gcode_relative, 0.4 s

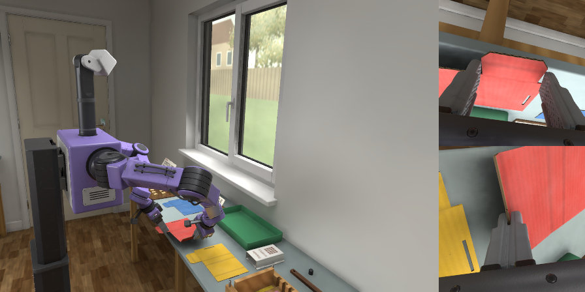R 443 -177 813, 0 62 -79, 1 79 62, 2. L 347 -19 812, 50 1 -86, 0 100 1, 69. Base. Camera -163 -1161 1486, 57 79 -22, 82 -58 4

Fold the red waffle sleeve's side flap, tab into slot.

T1 G91 G1 X0.5 Y5.8 Z-5.6 A-16.2 B0.0 C-0.4 S0.0
T2 G91 G1 X0.9 Y-0.2 Z-9.9 A0.0 B0.0 C0.0 S65.9
